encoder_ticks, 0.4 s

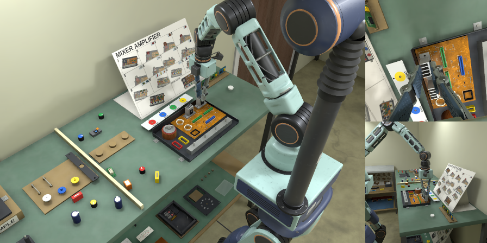R joints -6 39 -29 102 25 45 54, 512 -137 931, 1 -1 -100, -100 0 -1, 19. Torso joints 397. Base. Camera -274 790 1904, 51 -53 -68, -72 -70 1
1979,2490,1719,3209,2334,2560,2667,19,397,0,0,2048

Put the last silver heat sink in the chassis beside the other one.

1986,2505,1729,3211,2344,2543,2659,0,397,0,0,2048
